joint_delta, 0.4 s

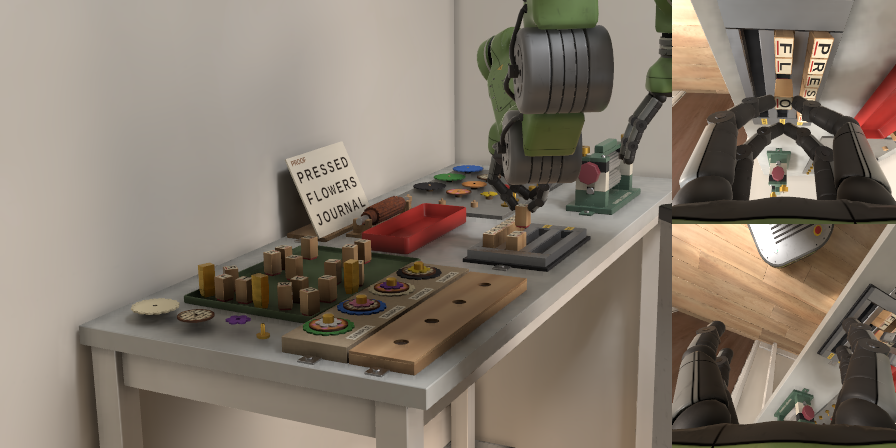R joints -10 -62 96 84 105 164 45, 341 -154 176, 0 0 -100, 34 94 0, 126, tips 18 -74 147, 18 74 147, -18 74 147, -18 -74 147. L joints -17 -20 57 76 50 -118 -77, 488 25 92, 23 -24 -94, 73 68 0, 15, tips 18 15 146, 18 -16 146, -18 -5 146, -18 6 146. Torso joints 727. Base. Camera -1139 847 497, 93 -28 -24, -30 -95 -3

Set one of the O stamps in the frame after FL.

R501500500500500500500500 L498502497499498506499485t500492496i500512495m500514493r500486493 B500500500
